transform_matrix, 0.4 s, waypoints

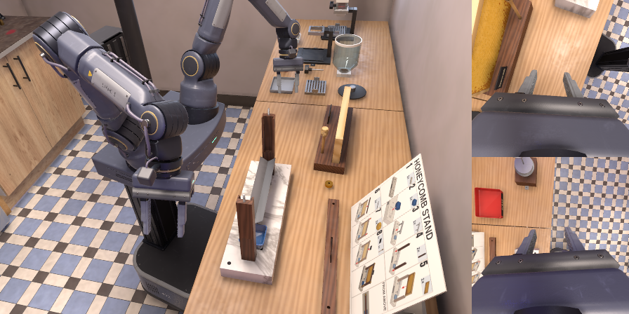R 402 -476 384, 9 -41 -91, -92 -39 9, 58. L 329 380 202, 16 -33 -93, -90 -44 0, 54. Base. Camera 782 -803 981, -39 64 -66, 88 47 -6
right matrix: 0.386 -0.918 0.088 0.402 -0.825 -0.386 -0.413 -0.476 0.413 0.087 -0.907 0.384; gripper: 0.058
left matrix: 0.411 -0.897 0.162 0.329 -0.835 -0.442 -0.328 0.380 0.365 0.000 -0.931 0.202; gripper: 0.054
base: 0.000 0.000 0.000

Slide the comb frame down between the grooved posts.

right matrix: 0.387 -0.918 0.086 0.404 -0.825 -0.386 -0.413 -0.475 0.413 0.089 -0.906 0.384
left matrix: 0.412 -0.897 0.160 0.331 -0.835 -0.442 -0.329 0.381 0.366 0.001 -0.931 0.201
base: 0.067 0.092 -0.158
